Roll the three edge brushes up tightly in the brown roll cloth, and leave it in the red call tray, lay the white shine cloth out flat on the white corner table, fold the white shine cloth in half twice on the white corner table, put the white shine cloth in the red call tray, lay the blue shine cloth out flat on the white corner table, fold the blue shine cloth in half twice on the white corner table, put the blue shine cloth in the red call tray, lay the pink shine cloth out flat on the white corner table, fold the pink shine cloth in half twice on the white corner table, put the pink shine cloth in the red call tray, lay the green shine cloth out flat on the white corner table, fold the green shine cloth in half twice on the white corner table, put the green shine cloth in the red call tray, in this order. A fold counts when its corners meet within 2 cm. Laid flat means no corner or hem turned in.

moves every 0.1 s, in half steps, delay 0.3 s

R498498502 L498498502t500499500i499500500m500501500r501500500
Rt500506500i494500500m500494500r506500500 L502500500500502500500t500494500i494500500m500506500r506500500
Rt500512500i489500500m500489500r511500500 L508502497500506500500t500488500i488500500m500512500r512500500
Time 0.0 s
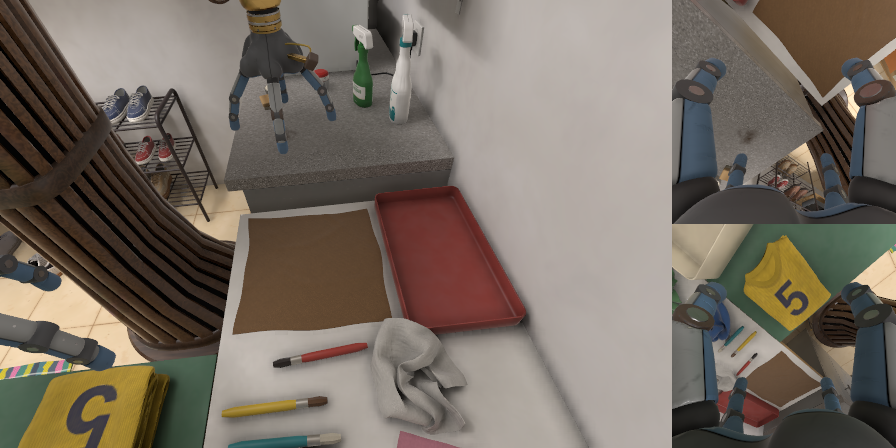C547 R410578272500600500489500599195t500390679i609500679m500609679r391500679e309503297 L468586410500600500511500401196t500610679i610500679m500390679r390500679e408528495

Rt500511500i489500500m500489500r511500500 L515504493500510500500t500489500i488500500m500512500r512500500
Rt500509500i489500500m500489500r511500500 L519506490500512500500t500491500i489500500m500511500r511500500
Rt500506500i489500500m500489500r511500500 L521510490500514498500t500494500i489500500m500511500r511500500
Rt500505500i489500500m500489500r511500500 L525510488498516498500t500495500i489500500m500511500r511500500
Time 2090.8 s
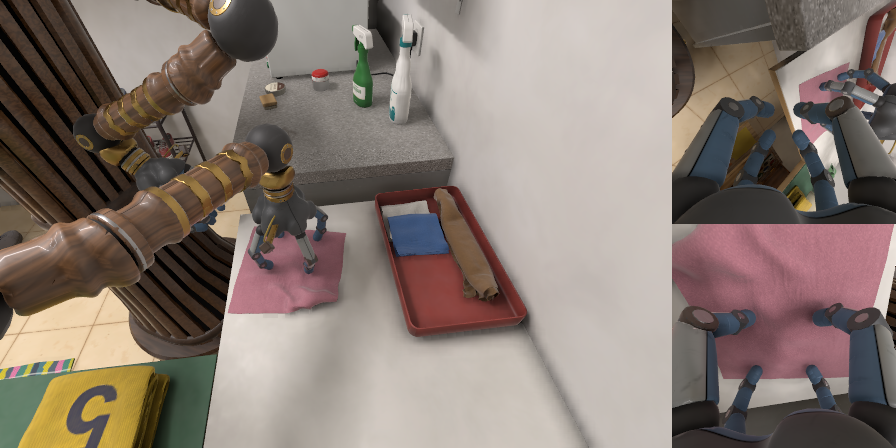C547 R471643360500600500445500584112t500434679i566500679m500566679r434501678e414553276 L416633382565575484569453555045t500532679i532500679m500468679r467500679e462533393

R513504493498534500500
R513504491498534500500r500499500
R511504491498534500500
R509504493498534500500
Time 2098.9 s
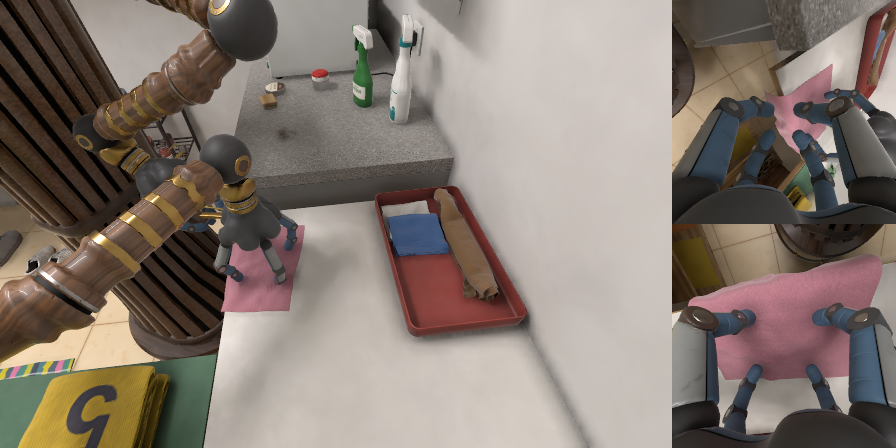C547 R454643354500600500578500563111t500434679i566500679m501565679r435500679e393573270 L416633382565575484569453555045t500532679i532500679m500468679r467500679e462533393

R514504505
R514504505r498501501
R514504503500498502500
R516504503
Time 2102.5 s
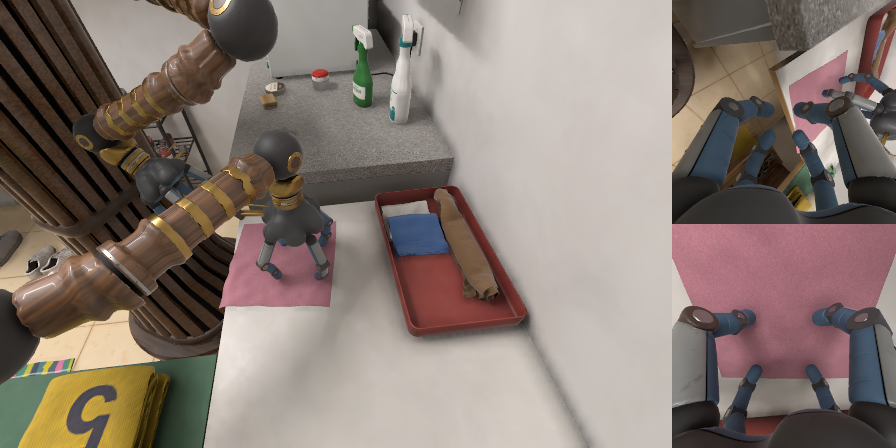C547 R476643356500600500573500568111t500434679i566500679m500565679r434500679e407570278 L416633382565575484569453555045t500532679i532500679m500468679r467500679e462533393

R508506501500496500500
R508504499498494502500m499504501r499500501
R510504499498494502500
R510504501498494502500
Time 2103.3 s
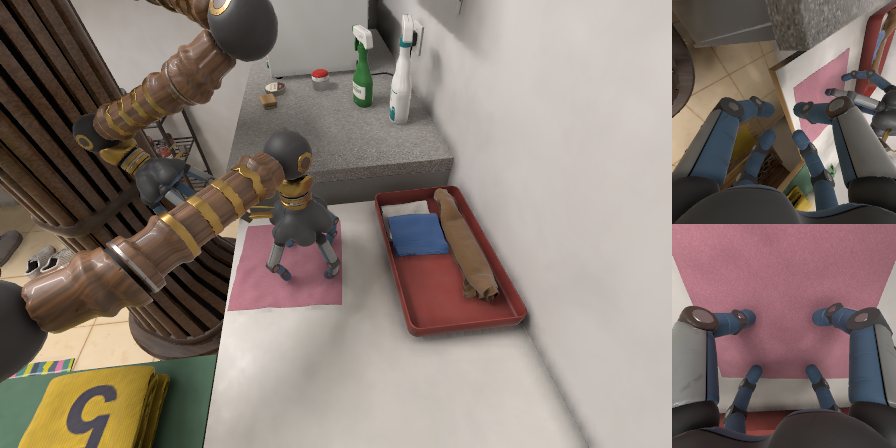C547 R480643355500600500568500574112t500434679i566500679m500566679r434500679e410568279 L416633382565575484569453555045t500532679i532500679m500468679r467500679e462533393

R504504502m499502500
R502504502500498502500
R500506502500498502500r498501500
Rm499501500
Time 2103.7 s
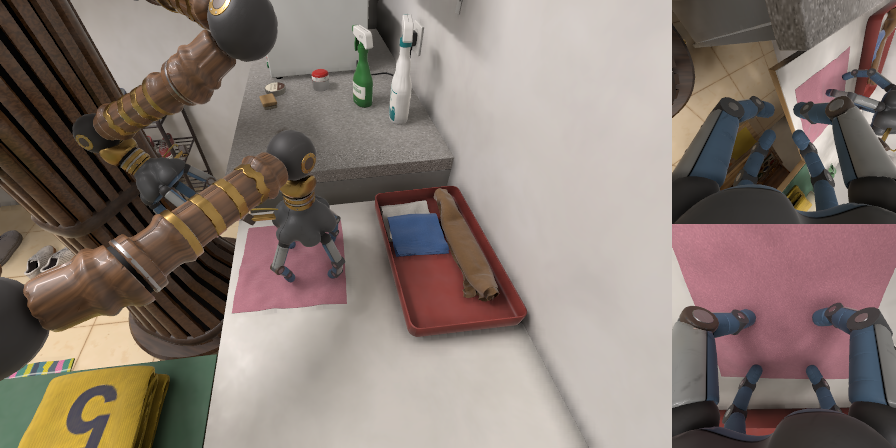C547 R481643355500600500564500577113t500434679i566500679m500567679r435499679e410567279 L416633382565575484569453555045t500532679i532500679m500468679r467500679e462533393

Rr497502500
hold
R500504502m500500501r498502501 L500500502
R500496500r498502501 L502502498500496498500e496492494
R498488500 L503506492500492496500e489486485
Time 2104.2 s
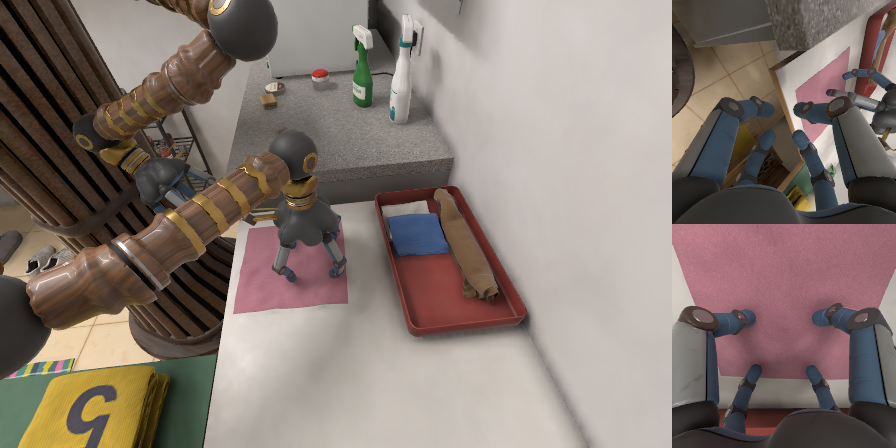C547 R481643355500600500563500577113t500434679i566500679m499567679r434499679e410567279 L416633382565575484569453555045t500532679i532500679m500468679r467500679e462533393

R498482502m500499500 L503506490500490496500e482484481
R498480502r501499499 L501506490500492496500t500501500i501500500m500499500r499500500e487488485
R500478502m501499499 L501506492500492496500e489500491
R498480502t500501500i499500500m501498499r502499499e506486498 L503506492500490496500e496504496
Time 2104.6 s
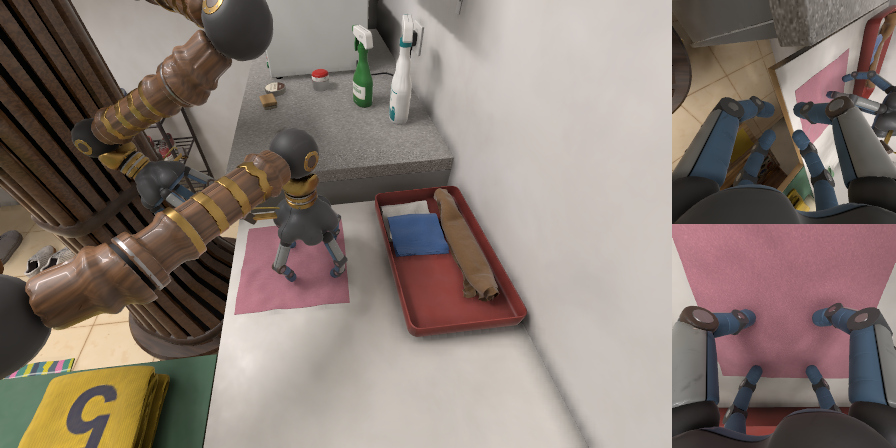C547 R482641355499600500563500577113t500434679i566500679m499567679r432501679e411566279 L417634380567573487565451559045t500532679i532500679m500468679r467500679e459532390

R490488497t500504500i495500500m500495500r505499500 L505506490500492496500
R483496491t500502500i498500500m500498500r502500500 L503508488498492496500
R479498490t500503500i496500500m500496500r504500500 L501508490498492496500e489500491
R479498490t500501500i499500500m500499500r501500500 L503506490500492496500t500501500i501500500m500499500e489492489
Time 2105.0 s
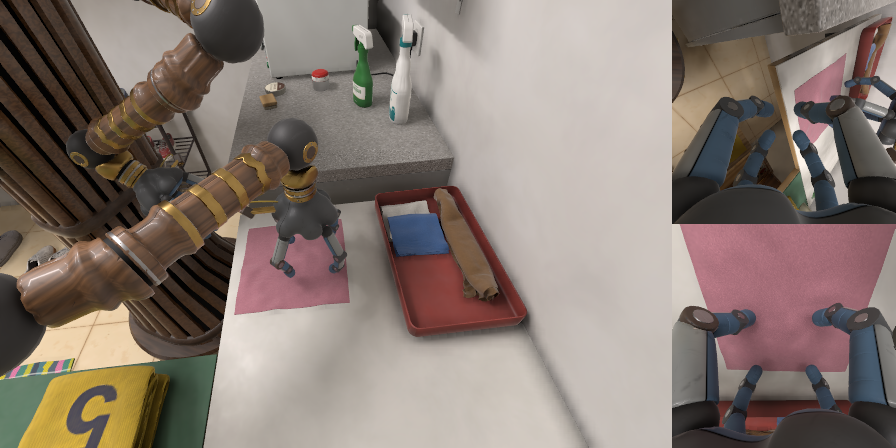C547 R481637354499600500563501577110t500435679i564500679m500565679r435500678e411564278 L419636378570571491559449563047t500533679i533500679m500467679r467500679e457532388

R479498490i500500501 L505506490500492496500e487498491
R481498489i499500500 L503506490500490496500
R481498491i499500500r501500500 L503506490500490496500
R479500492t500502500m500499500r502500500 L503506490500492496500r499500500
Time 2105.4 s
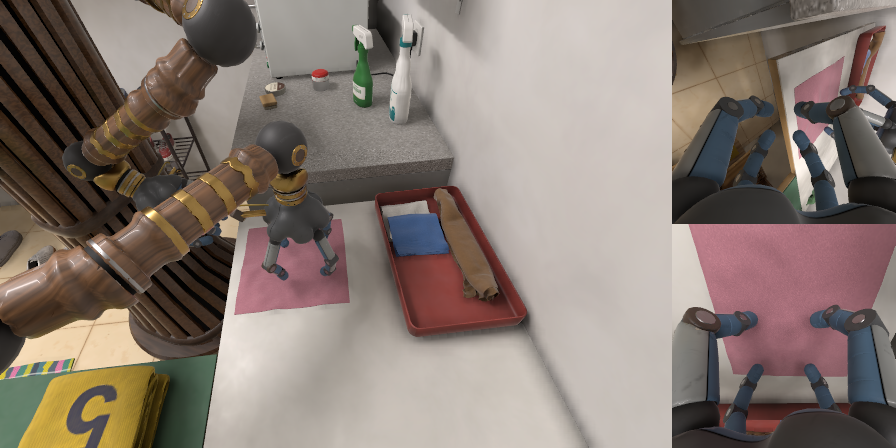C547 R476637351499600500563500577105t500438679i562500679m500562679r437500679e407564275 L420638375573569495554448567048t500534679i534500679m500466679r467500679e454533385

R479498490t500504499i495500499m500495499r505500499 L505506490498492496500e491498493
R479498490t500502500i498500500m500498500r502500500 L503506490498492496500e485492487
R479498490t500502500i496500500m500496500r503500500 L503506490500492496500e487494489
R481498491t500500501i501500501m500500501r500500501 L503506490500492496500e492506495
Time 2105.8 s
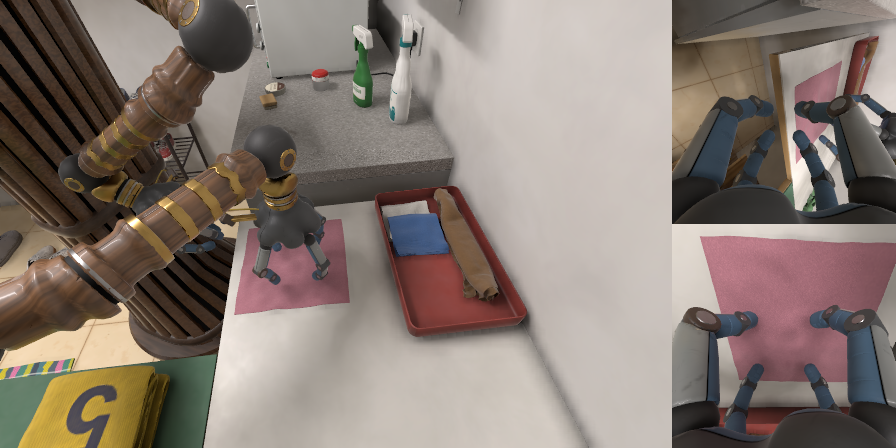C547 R472637349499600500563500578102t500439679i561500679m500561679r439500678e403565272 L421639372575566500547447570049t500534679i534500679m500466679r466500679e452534384

R490498495i501500500 L502504496e498508500
Rt500499500m500501500 Le502500502
hold
hold
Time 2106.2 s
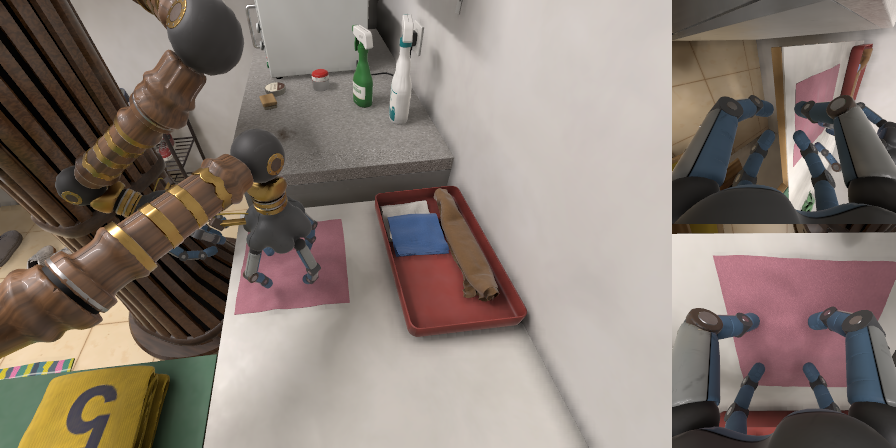C547 R469637346499600500563500578099t500441679i559500679m500559679r441500679e400565270 L421640370576564504542446573049t500534679i534500679m500466679r466500679e450534382

hold
R498498502
hold
hold
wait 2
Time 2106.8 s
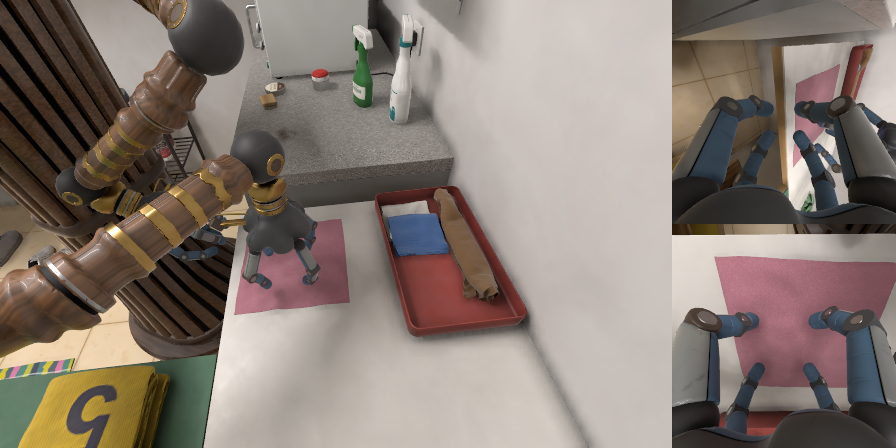C547 R469637346499600500563501577100t500440679i560500679m500559679r441500679e400565270 L422640370576565504542446573049t500534679i534500679m500466679r466500679e450534382

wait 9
R498504502 L500500502
R498510502
R498516504 L500502502500498498500
R498518504500500498500
R498516502 L500502502
R498514502 L500502502
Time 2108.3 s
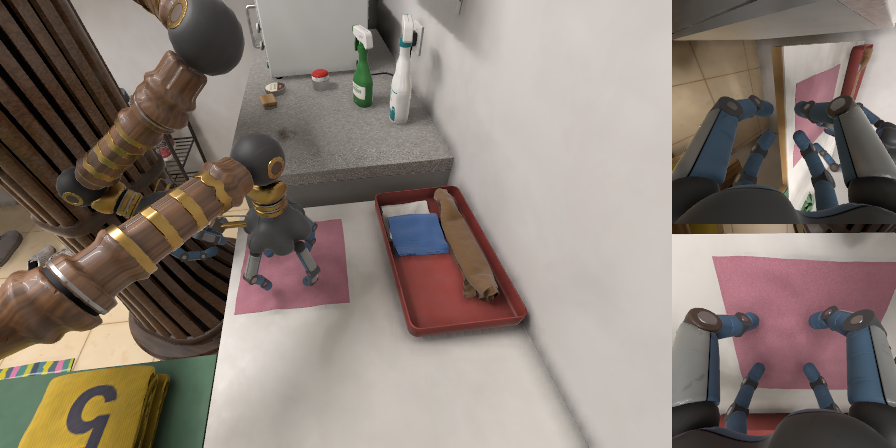C547 R469639346499600500563500577100t500440679i560500679m500559679r441500679e399566270 L422641370577564504541446573049t500534679i534500679m500466679r466500679e450535382

R498512502 L500502504
R498508502 L502502504500498498500
L502504502
Rr499500500
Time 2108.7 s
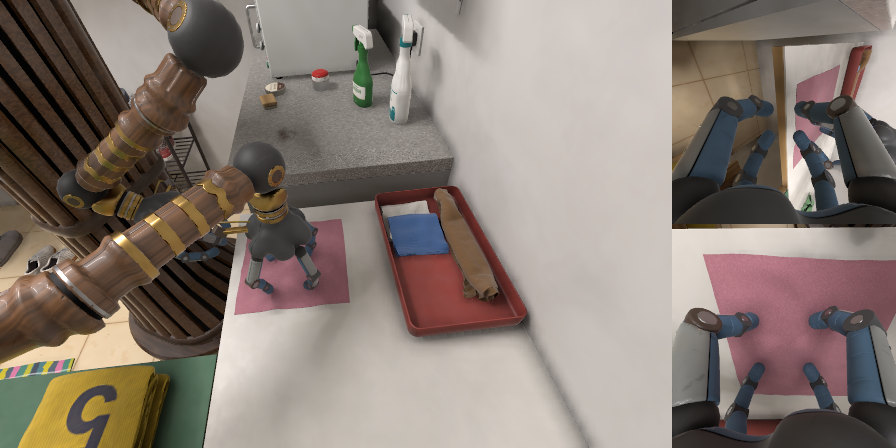C547 R469643346500600500563500577100t500440679i560500679m500559679r441500679e398568271 L422641370577564505541445573049t500534679i534500679m500466679r466500679e450535382

Rm500501500 L500504502500498500500
R494504502 L502504502
R492504501 L502504502500498498500
R488504501500498500500 L502502502
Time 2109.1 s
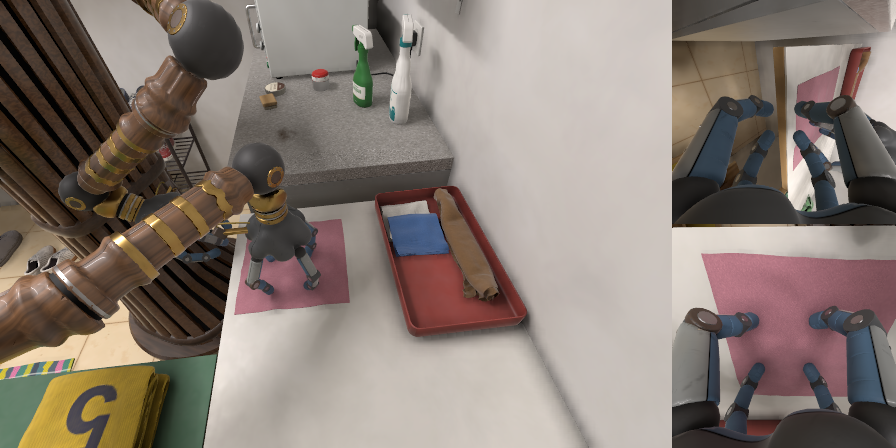C547 R469643346500600500563500577100t500440679i560500679m500559679r441500679e398568271 L423642370577563506539445574049t500534679i534500679m500466679r466500679e450536382

R484502501m500500501 L500502502
R482502499 L500502502
R482504499500498502500m501500501 L500504502500498498500
R482504499m501499500e493496493 L502504502
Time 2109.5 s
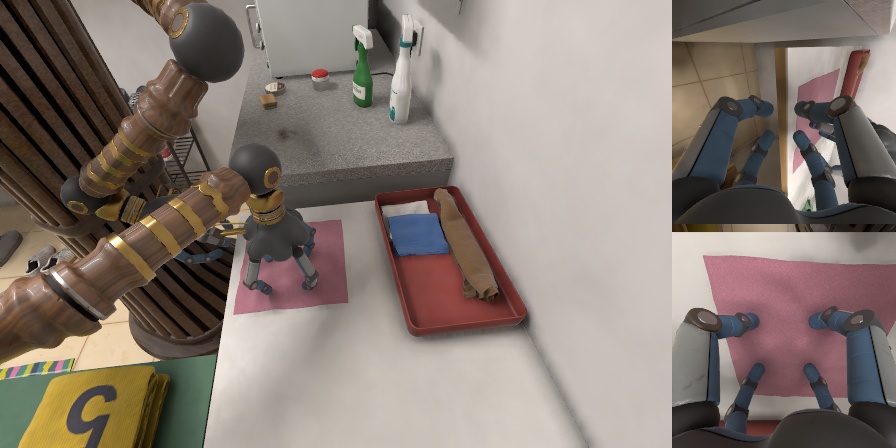C547 R467643346501600500562500578100t500440679i559500678m500560679r440500679e397568270 L423643370578563507538445574049t500534679i534500679m500466679r466500679e449537382

R480504500
R480504498498498502500 L502502502
R482504497m502499500 L500502502498498500500
R482504499m502499501r500499501 L500502504
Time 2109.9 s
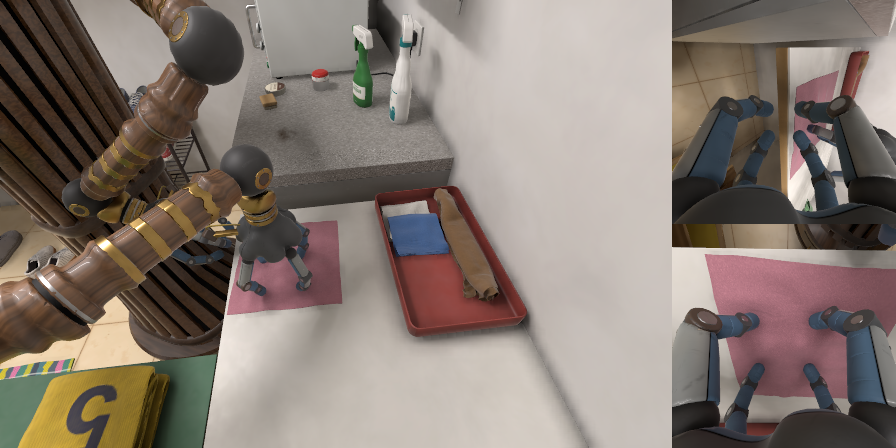C547 R463643346501600500562499579100t500441679i559500679m499561679r440500679e395568268 L424644370578562508537444574049t500534679i534500679m500466679r466500679e449538382

R484504499 L500502502500500498500
R484504499500498502500m501499501 L500502502
R486504499
R490504501r501499500
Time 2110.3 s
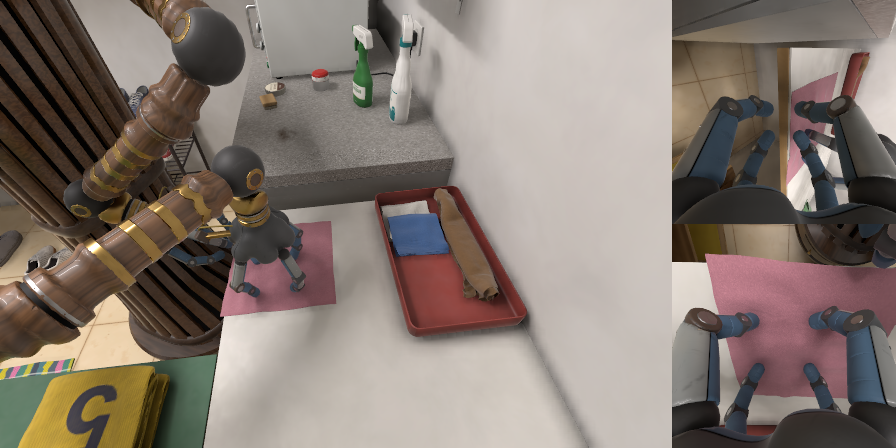C547 R460643345501600500561500579100t500440679i559500679m500560679r440500679e392568267 L424645370578561508536444575049t500534679i534500679m500466679r466500679e449539382

Rm501499500
L500500502500498500500
Rr501500500
hold
